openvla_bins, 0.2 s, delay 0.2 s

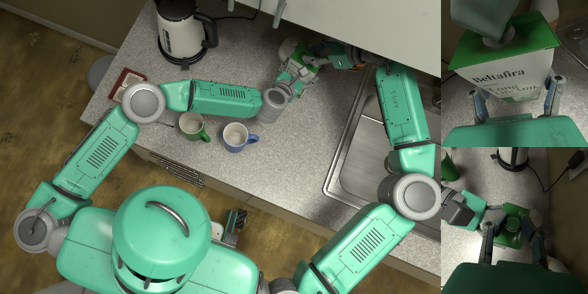R 253 -264 916, -63 -17 76, 49 -85 21, 27. L 251 -238 1009, 53 -59 61, 80 58 -14, 89. Base. Camera 1043, 0 -24 -97

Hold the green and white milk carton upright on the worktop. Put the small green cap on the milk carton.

128 128 128 128 127 128 85 128 128 128 128 128 128 182 128 128 128
